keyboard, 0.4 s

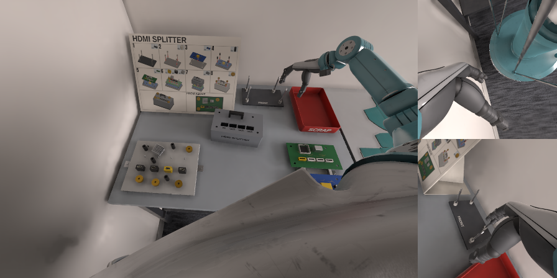R 337 467 553, -11 99 -6, -49 0 87, 84, tips 15 -3 124, 21 96 127, 4 97 125. L -203 835 -239, 31 70 -64, 28 -71 -65, 96, tips 15 12 123, 21 -106 124, 4 -106 125. Base. Head -26 57. Camera 1430, 0 84 54, 100 0 0

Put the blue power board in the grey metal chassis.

R> d30 r11 s67 e10 l1 x33 thumb 0 15 0 index 0 -12 0 middle 0 -15 0
